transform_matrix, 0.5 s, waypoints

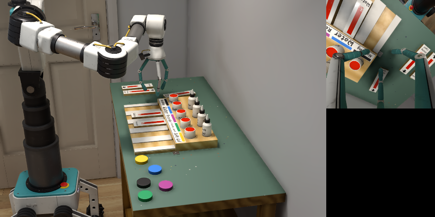R 536 -81 73, -4 -1 -100, -17 99 0, 74, tips 0 -44 199, 37 22 199, -37 22 199. Base. Camera 410 -1889 842, 8 90 -43, 100 -9 -1
matrix: -0.985 -0.166 -0.039 0.536 -0.166 0.986 -0.007 -0.081 0.040 -0.001 -0.999 0.073; gripper: 0.074; thumb: 0.000 -0.044 0.199; index: 0.037 0.022 0.199; middle: -0.037 0.022 0.199
base: 0.000 0.000 0.000

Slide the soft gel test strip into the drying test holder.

matrix: -0.972 -0.237 -0.010 0.639 -0.237 0.972 -0.006 0.008 0.011 -0.004 -1.000 0.059
